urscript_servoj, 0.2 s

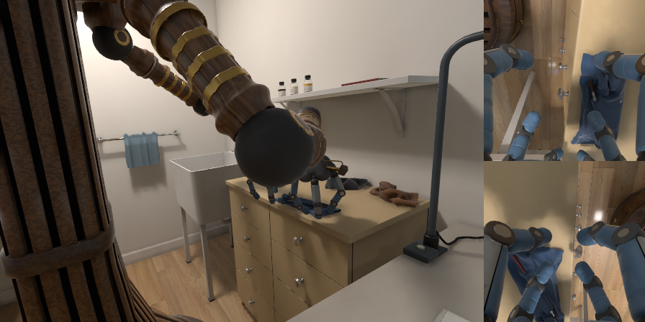R joints 74 42 -105 113 35 -93 -93, 558 -257 189, 11 -2 -99, -70 71 -10, 52, tips 0 -36 179, 35 0 179, 0 35 178, -36 0 179. L joints 25 61 -107 102 57 -76 -48, 537 -54 192, 3 -8 -100, 67 74 -4, 110, tips 0 64 179, 64 0 179, 0 -65 179, -64 0 179. Torso joints 464. Base. Camera 0 -781 494, 48 86 -18, 86 -50 -7
servoj([1.2896, 0.7348, -1.8370, 1.9753, 0.6142, -1.6285, -1.6178]) # right
rq_move(188) # right
set_thumb([0.000, -0.036, 0.179]) # right
set_index([0.035, 0.000, 0.179]) # right
set_middle([0.000, 0.035, 0.178]) # right
set_ring([-0.036, 0.000, 0.179]) # right
servoj([0.4321, 1.0706, -1.8722, 1.7741, 0.9902, -1.3305, -0.8361]) # left
rq_move(112) # left
set_thumb([0.000, 0.064, 0.179]) # left
set_index([0.064, 0.000, 0.179]) # left
set_middle([0.000, -0.065, 0.179]) # left
set_ring([-0.064, 0.000, 0.179]) # left
set_torso([0.464])
set_base([0.000, 0.000, 0.0000])

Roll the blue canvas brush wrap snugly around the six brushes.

servoj([1.2689, 0.7316, -1.8455, 1.9744, 0.5903, -1.6516, -1.5913]) # right
rq_move(187) # right
set_thumb([0.000, -0.037, 0.179]) # right
set_ring([-0.035, 0.000, 0.178]) # right
servoj([0.3984, 1.0617, -1.8573, 1.7524, 1.0025, -1.3483, -0.8195]) # left
rq_move(111) # left
set_thumb([0.000, 0.065, 0.179]) # left
